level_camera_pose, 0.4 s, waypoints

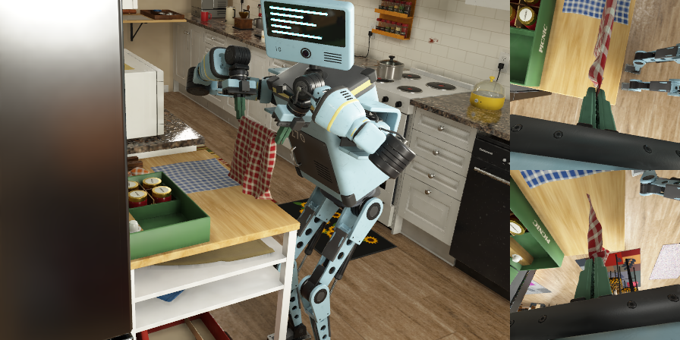R -16 558 1808, 10 90 -42, 85 14 50, 2. L 111 561 1591, -31 90 30, 86 14 49, 2. Base. Camera 848, 2 39 92, 100 -6 0
R496639702510590458585514550002 L528640648469590530586514549002 B500500500

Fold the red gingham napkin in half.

R501648705516592465586504550000 L533648651476592531587505550000
